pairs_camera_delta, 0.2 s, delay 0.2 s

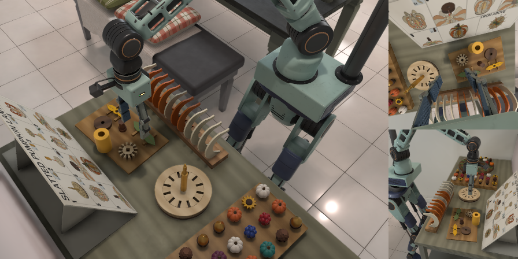R -163 -17 946, -5 62 79, -70 -58 41, 69. Base. Camera 939, 6 -61 -79

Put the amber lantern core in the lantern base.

position x=-91 y=-8 z=+44 rotation rx=+0.1 ry=-0.6 rz=+0.2 | base forward=+0 left=+0 turn_left=+0.0
